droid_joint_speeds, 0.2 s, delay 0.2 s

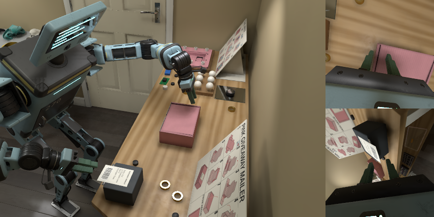R joints 140 81 -109 126 -94 26 -70, 537 -259 98, 62 59 -52, -56 -14 -82, 35. L joints 130 40 -82 75 -105 89 -131, 694 305 116, 33 8 -94, 24 -97 0, 36. Torso joints 252. Base. Camera 1076 -699 844, -39 70 -59, 88 48 0

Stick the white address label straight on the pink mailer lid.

[0.22, -0.31, -0.32, -0.29, 0.10, -0.17, -0.03, 0.68, 0.00, 0.00, 0.00, 0.01, 0.00, 0.00, 0.01, 0.67, 0.000, 0.000, 0.000, 0.00]
